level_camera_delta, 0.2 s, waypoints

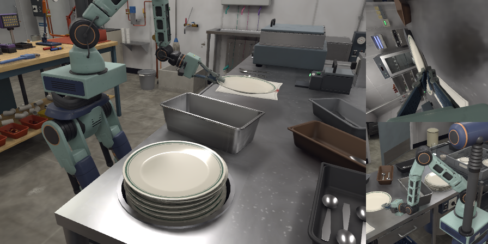R 170 346 1189, 89 39 -23, -37 92 9, 3. Camera 445, 1 42 91, 100 -1 0

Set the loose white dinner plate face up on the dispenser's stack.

R499495493499500498497
